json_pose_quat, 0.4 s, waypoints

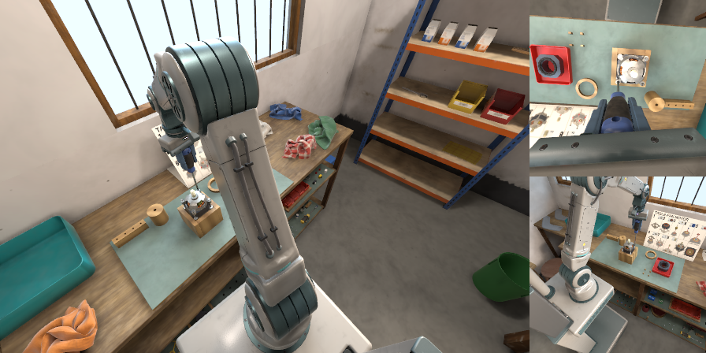R 548 -38 292, -1 0 -100, -29 96 0, 31. Base. Camera -16 100 781, 53 -43 -73, -63 -77 0
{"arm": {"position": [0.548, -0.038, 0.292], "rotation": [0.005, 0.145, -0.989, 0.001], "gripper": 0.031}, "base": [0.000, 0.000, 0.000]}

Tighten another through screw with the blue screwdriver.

{"arm": {"position": [0.548, -0.038, 0.289], "rotation": [0.005, -0.288, -0.958, -0.001], "gripper": 0.021}}
